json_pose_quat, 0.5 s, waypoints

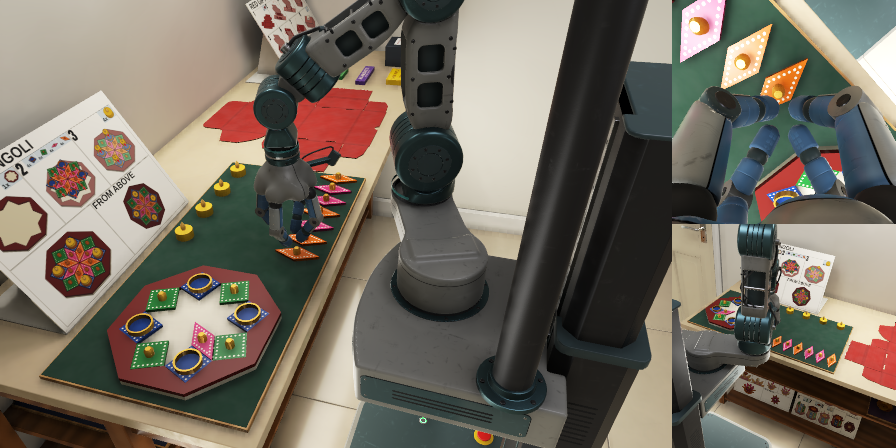R 352 -76 76, 0 0 -100, 2 100 0, 20, tips 0 -19 158, 19 0 157, 0 19 158, -19 0 157. Base. Camera 7 636 665, 27 -76 -59, -95 -31 -4
{"arm": {"position": [0.352, -0.076, 0.076], "rotation": [0.001, 0.012, 1.000, 0.001], "gripper": 0.020, "thumb": [0.000, -0.019, 0.158], "index": [0.019, 0.000, 0.157], "middle": [0.000, 0.019, 0.158], "ring": [-0.019, 0.000, 0.157]}, "base": [0.000, 0.000, 0.000]}

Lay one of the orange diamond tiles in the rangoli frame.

{"arm": {"position": [0.350, -0.088, 0.067], "rotation": [-0.001, -0.015, 1.000, -0.001], "gripper": 0.019}}
